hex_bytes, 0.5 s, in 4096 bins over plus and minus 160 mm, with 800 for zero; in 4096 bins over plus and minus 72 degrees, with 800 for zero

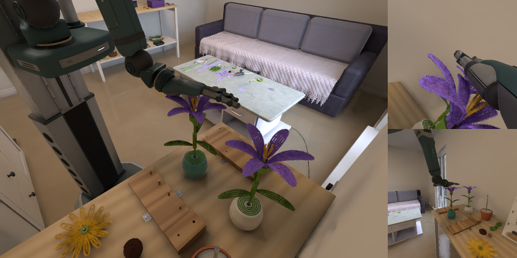R 34 342 438, 45 86 -25, 75 -52 -42, 29, tips 56 104 74, 27 143 97, 5 154 102. Base. Camera 1443, -1 66 75, 100 1 0

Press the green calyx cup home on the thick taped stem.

7FC7C8849800800800B208008008008008008008007EB819800800800
